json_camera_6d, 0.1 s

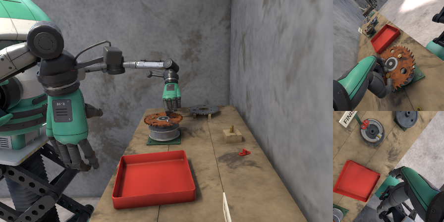R -153 58 499, 11 39 91, -1 92 -39, 96, tips 15 -12 123, 21 106 124, 4 106 125, -13 107 122, -28 104 102. L 12 18 1007, 7 94 32, 9 -33 94, 9, tips 18 -30 107, 17 -65 108, 7 -43 74, -10 -40 66, -21 -39 60. Base. Camera 1249, -7 -95 -32
{"right": {"position": [-0.153, 0.058, 0.499], "rotation": [0.994, -0.037, -0.106, -0.008, 0.920, -0.392], "gripper": 0.096, "thumb": [0.015, -0.012, 0.123], "index": [0.021, 0.106, 0.124], "middle": [0.004, 0.106, 0.125], "ring": [-0.013, 0.107, 0.122], "little": [-0.028, 0.104, 0.102]}, "left": {"position": [0.012, 0.018, 1.007], "rotation": [-0.993, 0.041, 0.109, 0.089, -0.326, 0.941], "gripper": 0.009, "thumb": [0.018, -0.030, 0.107], "index": [0.017, -0.065, 0.108], "middle": [0.007, -0.043, 0.074], "ring": [-0.010, -0.040, 0.066], "little": [-0.021, -0.039, 0.060]}, "base": [0.000, 0.000, 0.000]}

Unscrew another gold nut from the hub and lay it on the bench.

{"right": {"position": [-0.153, 0.059, 0.499], "rotation": [0.994, -0.036, -0.106, -0.008, 0.921, -0.391], "gripper": 0.096, "thumb": [0.015, -0.012, 0.123], "index": [0.021, 0.106, 0.124], "middle": [0.004, 0.106, 0.125], "ring": [-0.013, 0.107, 0.122], "little": [-0.028, 0.104, 0.102]}, "left": {"position": [0.012, 0.019, 1.005], "rotation": [-0.810, -0.129, 0.571, 0.581, -0.301, 0.756], "gripper": 0.009, "thumb": [0.018, -0.030, 0.107], "index": [0.017, -0.065, 0.108], "middle": [0.007, -0.043, 0.074], "ring": [-0.010, -0.040, 0.065], "little": [-0.021, -0.039, 0.060]}, "base": [0.000, 0.000, 0.000]}
